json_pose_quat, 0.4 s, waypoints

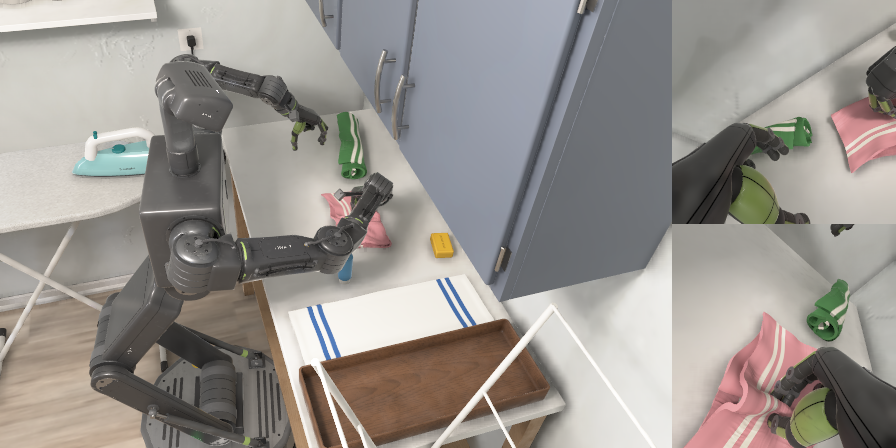R 469 222 19, 0 0 -100, -9 100 0, 10, tips 14 29 125, 24 53 125, 6 54 125, -10 40 66, -21 39 60. L 334 394 171, -1 0 -100, -94 -35 1, 71, tips 15 -4 124, 23 -89 126, 7 -90 125, -10 -40 66, -21 -39 59. Base. Camera 188 -1082 1228, 12 72 -68, 99 -13 4
{"right": {"position": [0.469, 0.222, 0.019], "rotation": [0.000, -0.047, 0.999, 0.000], "gripper": 0.010, "thumb": [0.014, 0.029, 0.125], "index": [0.024, 0.053, 0.125], "middle": [0.006, 0.054, 0.125], "ring": [-0.010, 0.040, 0.066], "little": [-0.021, 0.039, 0.060]}, "left": {"position": [0.334, 0.394, 0.171], "rotation": [0.003, 0.820, -0.572, -0.002], "gripper": 0.071, "thumb": [0.015, -0.004, 0.124], "index": [0.023, -0.089, 0.126], "middle": [0.007, -0.090, 0.125], "ring": [-0.010, -0.040, 0.066], "little": [-0.021, -0.039, 0.059]}, "base": [0.000, 0.000, 0.000]}

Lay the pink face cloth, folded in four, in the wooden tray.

{"right": {"position": [0.468, 0.224, 0.018], "rotation": [-0.001, -0.048, 0.999, -0.001], "gripper": 0.000, "thumb": [0.015, 0.031, 0.125], "index": [0.023, 0.047, 0.125], "middle": [0.007, 0.047, 0.125], "ring": [-0.010, 0.041, 0.066]}, "left": {"thumb": [0.015, -0.003, 0.124], "ring": [-0.010, -0.041, 0.066]}}
